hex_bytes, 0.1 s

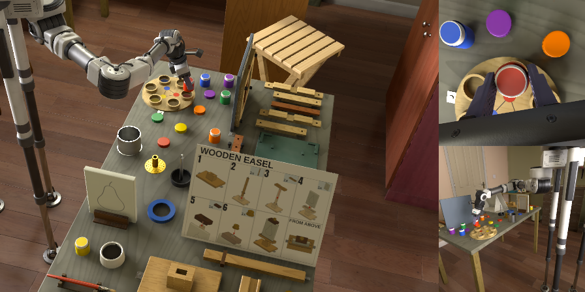R -5 1370 1704, 35 94 6, 20 -1 -98, 42. Base. Camera 1452, 6 71 71, 100 -8 0

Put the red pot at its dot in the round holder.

7E57F7820800800800A8C800800800
